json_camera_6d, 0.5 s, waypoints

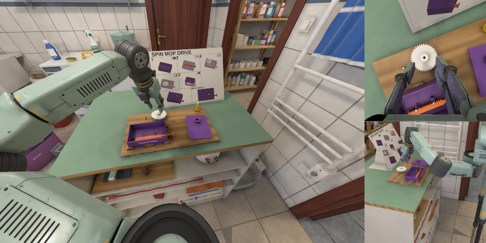R -122 -69 556, 7 46 88, 98 12 -14, 42. Camera 425, 0 -74 -68
{"arm": {"position": [-0.122, -0.069, 0.556], "rotation": [0.175, -0.878, 0.446, 0.982, 0.124, -0.141], "gripper": 0.042}}

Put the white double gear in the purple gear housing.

{"arm": {"position": [-0.120, -0.077, 0.584], "rotation": [-0.132, -0.927, 0.352, 0.989, -0.102, 0.104], "gripper": 0.042}}
